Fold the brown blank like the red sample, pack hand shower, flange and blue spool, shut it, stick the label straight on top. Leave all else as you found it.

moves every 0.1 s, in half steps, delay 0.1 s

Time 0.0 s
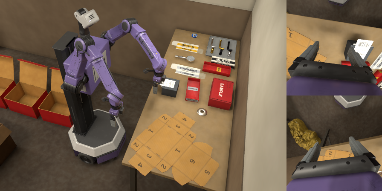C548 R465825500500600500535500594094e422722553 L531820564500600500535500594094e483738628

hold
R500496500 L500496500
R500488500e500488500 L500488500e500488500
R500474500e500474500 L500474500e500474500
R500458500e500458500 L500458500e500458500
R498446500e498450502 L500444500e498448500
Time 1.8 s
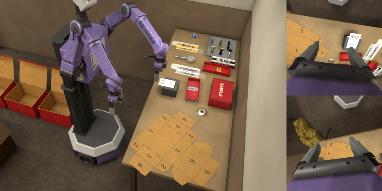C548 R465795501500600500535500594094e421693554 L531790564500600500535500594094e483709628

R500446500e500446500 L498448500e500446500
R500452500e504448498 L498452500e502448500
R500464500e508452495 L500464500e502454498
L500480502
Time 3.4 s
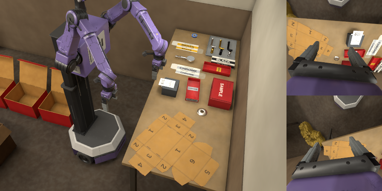C548 R455784495500600500544500590094e417680552 L526779553500600500544500590094e485696620

B500500430
L500500502 B500500438
B500500450
L502500504 B500500466
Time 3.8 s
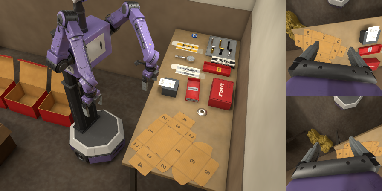C548 R432784486500600500560500580094e406680550 L513779529500600500560500580094e486696603

hold
R504498502 L504500504 B506500497
B515500501
B527500500
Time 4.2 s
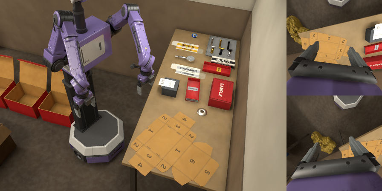C548 R425784485500600500565500576094e403680549 L508779522500600500565500576094e486696598

L508504495 B538500499
B549500499
B557500498
B564500497
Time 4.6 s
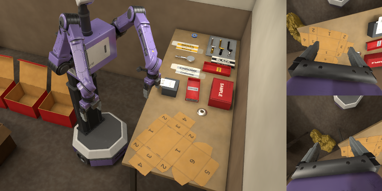C548 R436784476500600500565500576094e414680540 L519778513500600500565500576094e497696589

B568500497
B571500497
B572500497
B571500497
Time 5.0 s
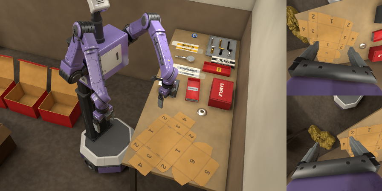C548 R456784458500600500566500575094e434680523 L539779495500600500566500575094e517696571

B568500497
B562500497
B556500498
B547500498
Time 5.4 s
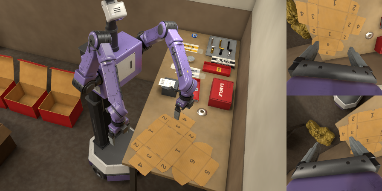C548 R476784439500600500566500575094e454680504 L560779475500600500566500575094e538696552

B537500499
B526500499
B514500500
hold
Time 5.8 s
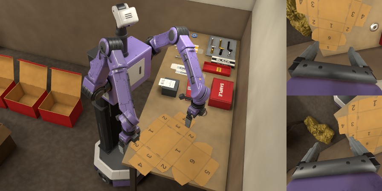C548 R488784428500600500567500575094e466680494 L572779464500600500567500574094e550696541

hold
hold
hold
hold
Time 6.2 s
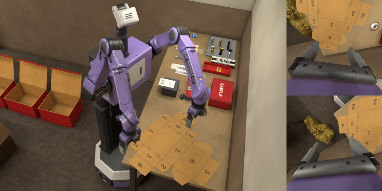C548 R487784428500600500567500574094e466680493 L571778464500600500567500574094e550696540

hold
hold
hold
hold
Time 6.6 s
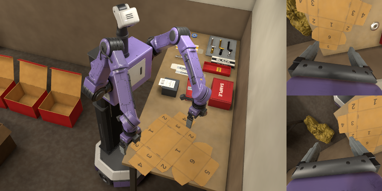C548 R488784428500600500567500575094e466680493 L572779464500600500567500575094e550696540

hold
hold
hold
R502504502500498502500
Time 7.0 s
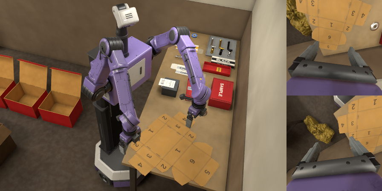C548 R488784428500600500567500575094e466680493 L572779464500600500567500575094e550696540

R509514505503494508500e508502481
R521532510508488515500e514506460
R536552514510482523500e521512435
R554570519511476529500e529522415
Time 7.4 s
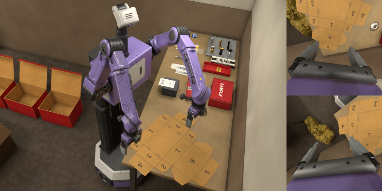C548 R489786429496600502564501576094e468680490 L572778464500600500567500575094e550696540

R573582523511470529500e536534398
R595592528508468523500e540548381
R616598532503470514500e539564371
R636598534500476502500e535580368
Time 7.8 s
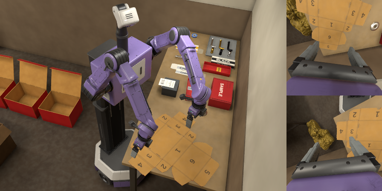C548 R500799432479597506551506586094e474686474 L572779464500600500567500575094e550696540

R654592528497484488500e529596368
R665580519496496476500e519608373
R665566501493510467500e510616384
R653552480492524463500e497616398
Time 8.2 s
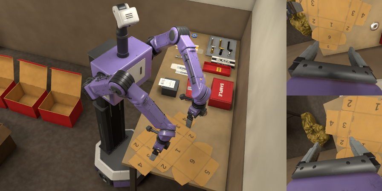C548 R524815437479598503541506591094e479701452 L572779464500600500567500575094e550696540

R634540458492534461500e489612413
R608530441492540463500e482602427
R581522431491540467500e478584444
R555516434493536475500e480568458
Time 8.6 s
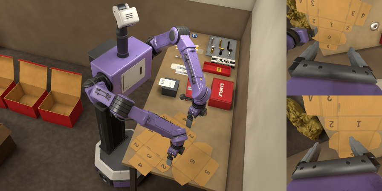C548 R548823432500600500555500583094e479720437 L572779464500600500567500575094e550696540

R535510448494528483500e481548472
R517506468
hold
hold
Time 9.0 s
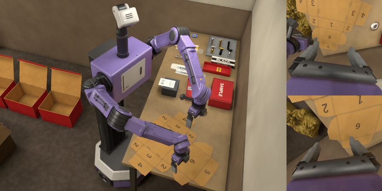C548 R555825422511599496569495572094e476730431 L572779464500600500567500575094e550696540

R500500502500500498500
hold
R500500500
L500502500
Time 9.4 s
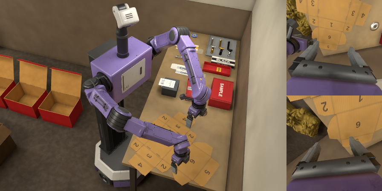C548 R556825422512599496570495572094e476730431 L572779464500600500567500575094e550696540

L498510504502502500500
L495526513506504499500e516510496
L492548521512506501500e528522495
L487570530518510500500e542534494
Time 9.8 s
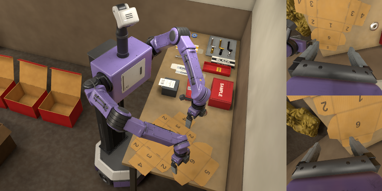C548 R556825422512599496570495572094e476730431 L571781465500600502568498574094e551696540

L484588538520514500500e552546493
L480600542522518498500e560556494
L476608545520522496500e568568495
L472610541516524494500e572582499
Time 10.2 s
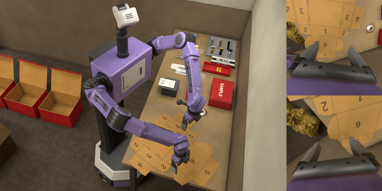C548 R556825422512599496570495572094e476730431 L569796471501599514573490567094e559703539

L472610537509526493500e575592504
L471606527501526490500e575606510
L473598515493524489500e572614517
L476588500483520488500e567622525
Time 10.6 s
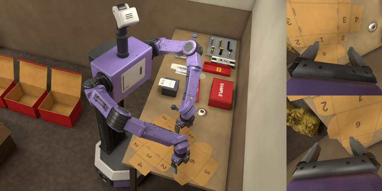C548 R556825422512599496570495572094e476730431 L564815477508598518582483554094e571718539

L483576488474514487500e558624532
L490562477466508483500e548626539
Re502502500 L501548470458500482500e541624550
L513532467454494483500e532620555
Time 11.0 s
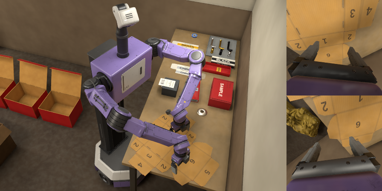C548 R556825422512599496570495572094e476730431 L561827475517598503585484550094e582739544

L525516467452486483500e525610562
L535504472452482481500e517600563
L542496480454478481500e511590565
L547490485458478482500e504578560
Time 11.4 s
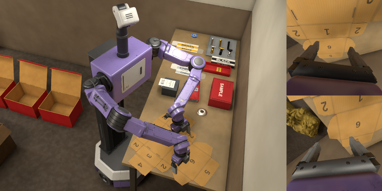C548 R556825422512599496570495572094e476730431 L565830470528594478579491560094e586758553

L547486491462478484500e500566554
L546484497468480485500e499550546
L538486500477484488500e498538536
L528488501483488492500e499524526
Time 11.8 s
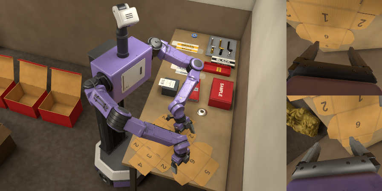C548 R556825422512599496570495572094e476730431 L573828468539584464570498571094e587770563

Le497514514
L506496501496498496500
hold
hold
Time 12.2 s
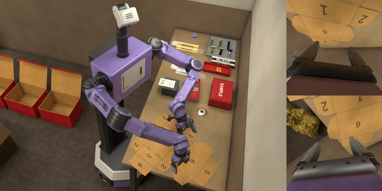C548 R556825422512599496570495572094e476730431 L575827468543581461567500574094e586773566

hold
R506520499 L519546474
R510540497 L539590448
R516560494 L553630426e464540441
R517564492 L554634424e455544436
